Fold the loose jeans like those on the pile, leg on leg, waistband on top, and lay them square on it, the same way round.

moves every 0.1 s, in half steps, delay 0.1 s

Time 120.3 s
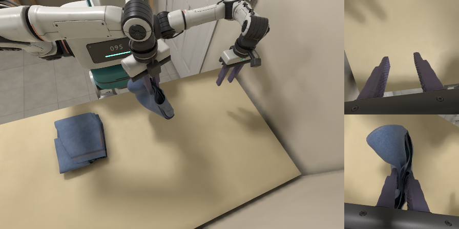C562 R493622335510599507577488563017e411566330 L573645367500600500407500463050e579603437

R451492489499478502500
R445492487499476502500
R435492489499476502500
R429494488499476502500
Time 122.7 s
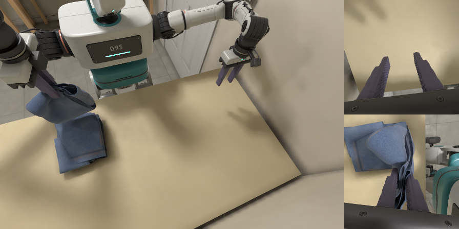C562 R416621326500600506485494599016e348585328 L573645367500600500407500463050e579603437

R480504503500484500500
R482504504500486500500
R485502503499488502500
R486502504499490502500
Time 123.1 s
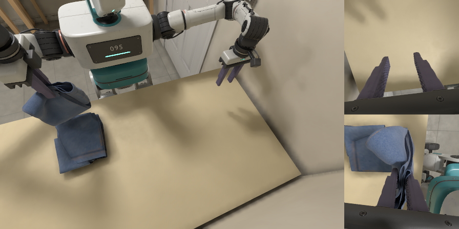C562 R411622327499600505473494596016e345588330 L573645366500600500407500463050e579603437

R489502503500490500500
R492502502502492501500
R495500502502494501500
R495500502500496500500
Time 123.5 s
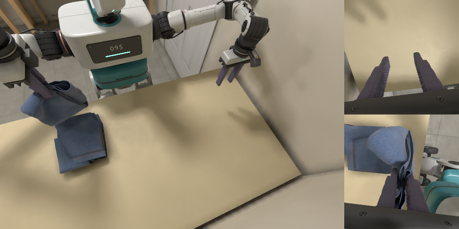C562 R409623328498600505467494594016e344589330 L573645366500600500407500463050e579603437

Re494498506
R500498500500498500500
R502498501
hold
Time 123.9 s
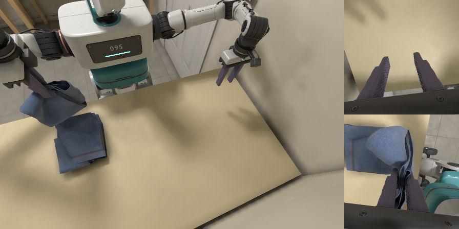C562 R409623328498600505466494594016e343589330 L573645367500600500407500464050e579603437

hold
hold
hold
hold
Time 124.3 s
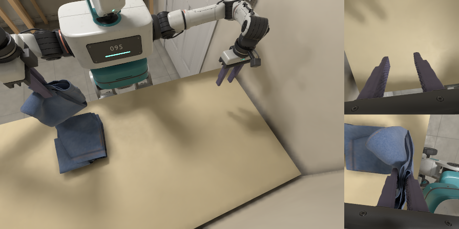C562 R409623328498600505466495594016e343589330 L573645367500600500407500463050e579603437

E491500
E467498
E434495
E402493
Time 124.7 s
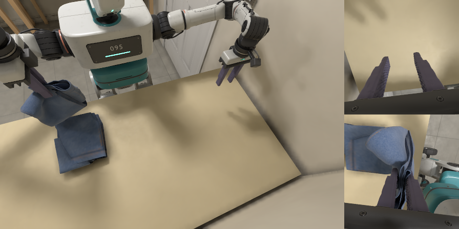C562 R409623328498600505466495594016e343589330 L573645367500600500407500463050e579603437

E379491
E368490
E373490
E392492
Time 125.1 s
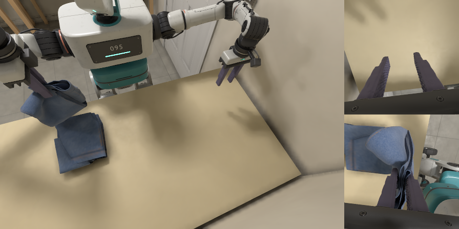C562 R409623328498600505466495594016e343589330 L573645366500600500407500463050e579603437

E424494
hold
hold
hold
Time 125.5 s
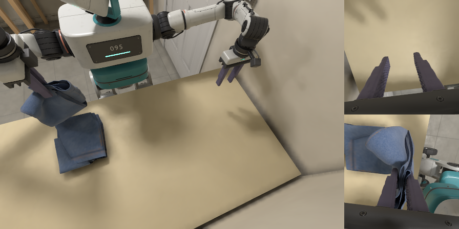C562 R409623328498600505466495594016e343589330 L573645367500600500407500463050e579603437

hold
hold
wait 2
R501504497
R503508497503500503500
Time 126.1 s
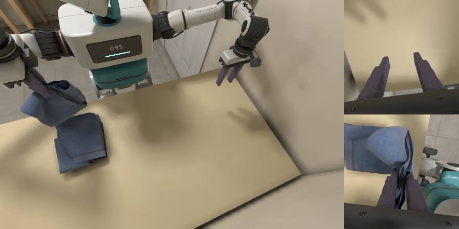C562 R409623328498600505466495594016e343589330 L573645367500600500407500463050e579603437

R503510497505500502500
R504512494505500502500
R503514492505498502500
R505516491508498503500
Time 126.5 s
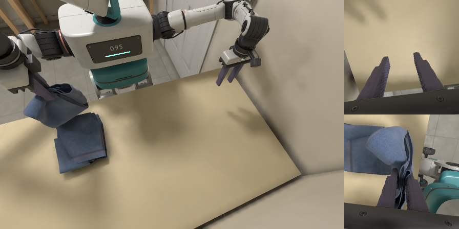C562 R409626326497600509466491594016e344590329 L573645367500600500407500463050e579603437

R505516491508500503500
R504518489508500503500
R505520487508500503500
R508520483508500503500
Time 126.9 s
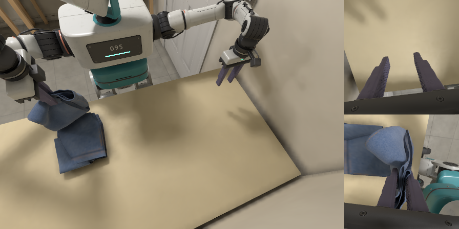C562 R410630324494599515467484593016e346592326 L573645367500600500407500463050e579603437

R508522483508498503500
R509522481511498504500e512502488
R509524476511500504500e514494492
R508524474508500503500e515492494
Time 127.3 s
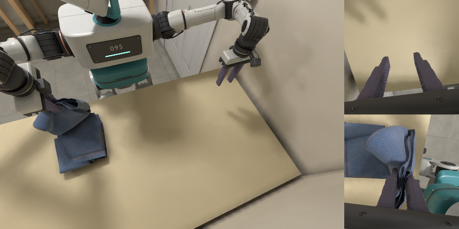C562 R412636319491597523467476591016e349592324 L573645366500600500407500463050e579603437

R509524476508500503500e518496490
R509524476511500504500
R509526476511500504500
R509526476509500505500e522500486
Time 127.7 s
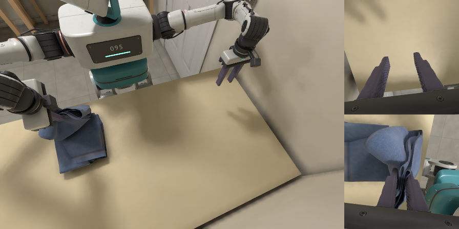C562 R414641315489595529468469589016e352592322 L573645367500600500407500463050e579603437

R509526476509500505500e524490490
R509524476508500503500e524492490
R508524479510500502500e524504485
R508522479511500504500
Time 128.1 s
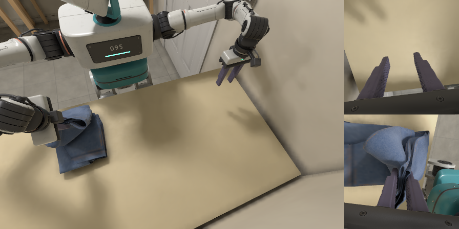C562 R416647309486592536469461587016e359592318 L573645367500600500407500463050e579603437

R506522480509500505500
R507522482508498503500e525502487
R506522484508498503500e525494491
R506520484508500503500e526498491
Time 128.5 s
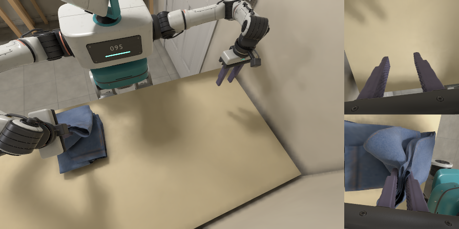C562 R418652305483589542469455584016e365592315 L573645366500600500407500464050e579603437

R506518484506500504500
R507518486505500502500
R505516487505500502500
R503514488505500502500
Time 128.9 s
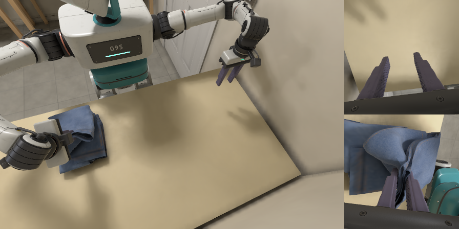C562 R419656301482587546471450582016e369594312 L573645367500600500407500463050e579603437

R502512490505500502500
R503510492505500502500
R502506495
hold
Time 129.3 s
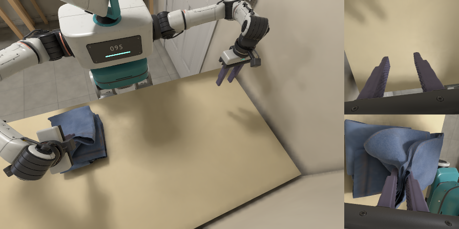C562 R420658300481585549471447580016e372596311 L573645366500600500407500463050e579603437

hold
hold
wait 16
R501502497503500501500
R503504492
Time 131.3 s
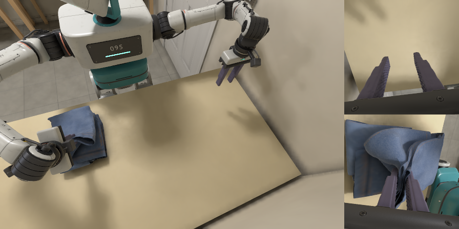C562 R420658299481585549472447580016e373596310 L573645367500600500407500463050e579603437

R504506489503500501500
R505508487503500501500
R505510487503500503500
R505510487
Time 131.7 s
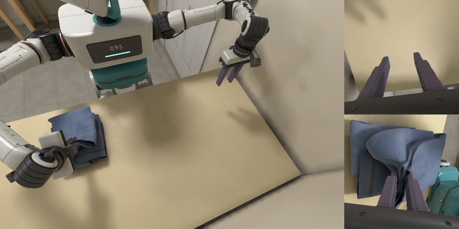C562 R421660297480584551472445579016e376598309 L573645367500600500407500463050e579603437

R505512487503498501500
R505514487503500501500
R504516489503500503500
R503516492505500502500
